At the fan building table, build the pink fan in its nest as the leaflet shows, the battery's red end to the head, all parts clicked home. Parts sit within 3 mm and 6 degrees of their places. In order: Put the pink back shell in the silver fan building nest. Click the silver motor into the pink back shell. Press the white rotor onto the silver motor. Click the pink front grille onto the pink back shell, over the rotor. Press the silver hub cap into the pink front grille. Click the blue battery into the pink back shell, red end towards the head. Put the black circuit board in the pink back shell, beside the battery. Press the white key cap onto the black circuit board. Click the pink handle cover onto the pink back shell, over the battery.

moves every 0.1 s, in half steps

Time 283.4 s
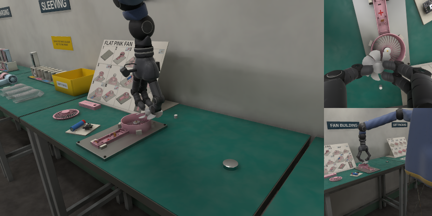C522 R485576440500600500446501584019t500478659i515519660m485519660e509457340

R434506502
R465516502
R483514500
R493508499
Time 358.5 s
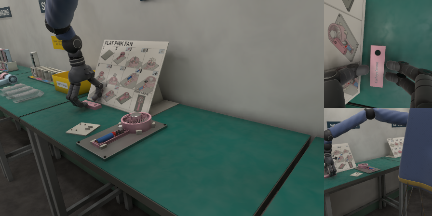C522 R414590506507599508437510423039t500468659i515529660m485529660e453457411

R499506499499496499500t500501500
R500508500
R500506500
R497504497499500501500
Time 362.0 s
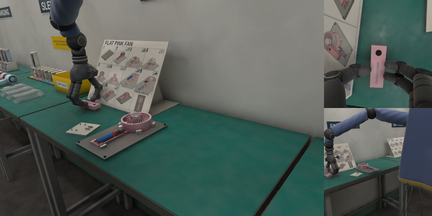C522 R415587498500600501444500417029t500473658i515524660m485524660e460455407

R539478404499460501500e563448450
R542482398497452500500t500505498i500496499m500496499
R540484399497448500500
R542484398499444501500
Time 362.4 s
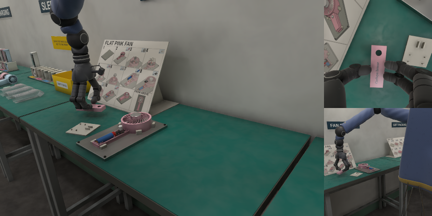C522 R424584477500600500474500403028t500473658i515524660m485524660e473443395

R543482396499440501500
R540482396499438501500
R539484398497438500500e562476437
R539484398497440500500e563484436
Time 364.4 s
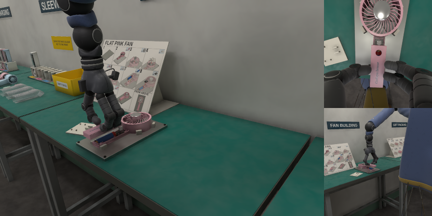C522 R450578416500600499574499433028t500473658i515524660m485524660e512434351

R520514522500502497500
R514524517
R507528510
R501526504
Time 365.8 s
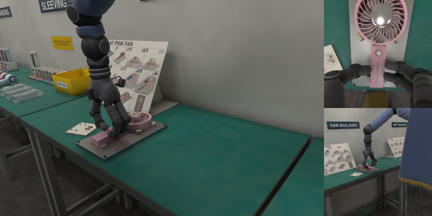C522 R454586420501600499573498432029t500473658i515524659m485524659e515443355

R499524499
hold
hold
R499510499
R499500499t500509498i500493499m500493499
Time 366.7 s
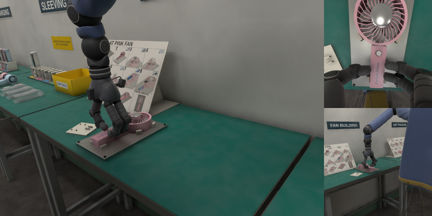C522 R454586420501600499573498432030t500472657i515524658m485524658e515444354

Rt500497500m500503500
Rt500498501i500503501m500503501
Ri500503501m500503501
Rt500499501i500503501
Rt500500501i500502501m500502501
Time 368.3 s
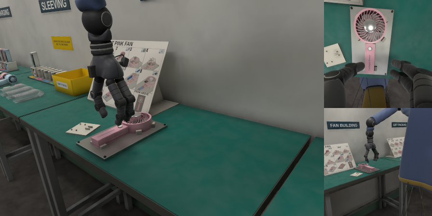C522 R460567415501600499573498432069t500453675i515545676m485545676e517432339

R525426477i500501501
R517448483
R508470489
R504486493
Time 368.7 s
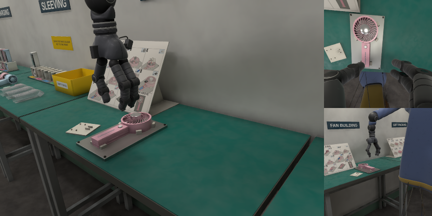C522 R464556411501600499573498432070t500453675i515546677m485545677e518426330

R501492496
hold
hold
hold
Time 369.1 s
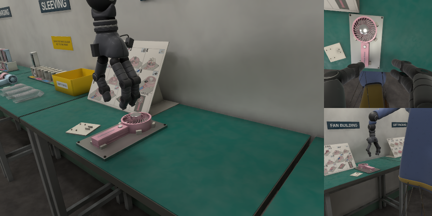C522 R465555410501600499573498432070t500453675i515546677m485545677e519426329

hold
hold
hold
hold
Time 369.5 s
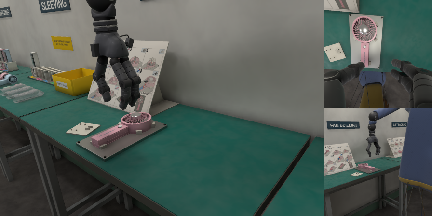C522 R465555410501600499573498432070t500453675i515546677m485545677e518426329

hold
hold
hold
hold
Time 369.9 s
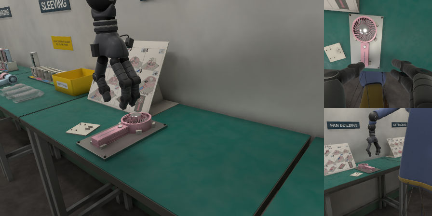C522 R465555410501600499573498432070t500453675i515546677m485545677e519426329

done
